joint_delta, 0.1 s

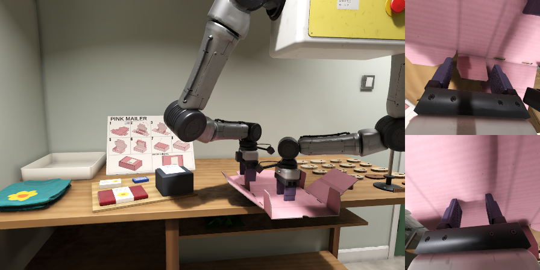R joints 5 11 -67 91 9 -83 -24, 217 12 15, 0 0 -100, 100 1 0, 50. L joints 11 28 -57 101 24 -84 -35, 316 128 60, 0 0 -100, -100 0 0, 74. Torso joints 552. Base. Camera -626 418 366, 98 -11 -15, -11 -99 1

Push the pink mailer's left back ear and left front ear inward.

R499498499486499511500501 L494499497488494516499500 B500500500
